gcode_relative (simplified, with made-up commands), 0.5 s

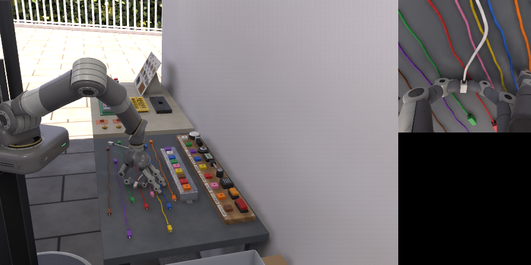R 431 200 8, 0 0 -100, 100 -4 0, 9, tips 0 -19 157, 30 116 164, 0 13 160, -30 116 164. Base. Camera 910 -1108 863, -15 91 -39, 98 19 6

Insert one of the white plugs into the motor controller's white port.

G91 G1 X-0.3 Y1.0 Z9.0 A0.0 B0.0 C0.0 S0.0
M100 (index) 0.0 -10.8 6.5
M100 (ring) 0.0 -9.7 5.8
